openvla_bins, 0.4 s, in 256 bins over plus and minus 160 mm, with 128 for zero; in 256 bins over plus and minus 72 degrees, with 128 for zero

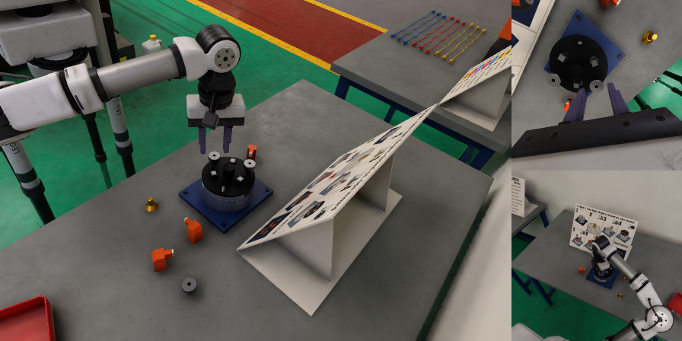R -90 -52 739, -11 70 70, -98 6 -21, 39. Base. Camera 1467, 12 -70 -71

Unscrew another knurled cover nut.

126 140 139 126 145 145 91 128 128 128
